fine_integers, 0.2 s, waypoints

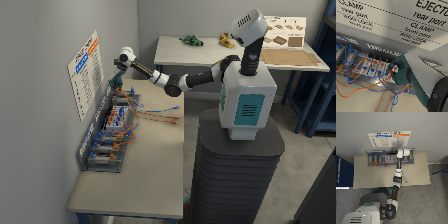R 599 -305 1046, -28 38 -88, 93 -13 -35, 0, tips 4 51 118, 26 53 124, 7 45 62, -11 43 56, -22 41 51. Base. Camera 283 906 1864, 2 -79 -61, -100 -4 2
59919,-30516,104587,-20557,-16704,-397,0,430,5141,11754,2605,5288,12393,656,4485,6243,-1055,4259,5583,-2182,4145,5119,0,0,0

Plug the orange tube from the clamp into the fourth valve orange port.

60865,-30549,103805,-21602,-14965,-193,25,1715,6035,11432,2008,3632,11464,655,4457,6305,-1010,4220,5606,-2099,4053,5193,12,-12,-4
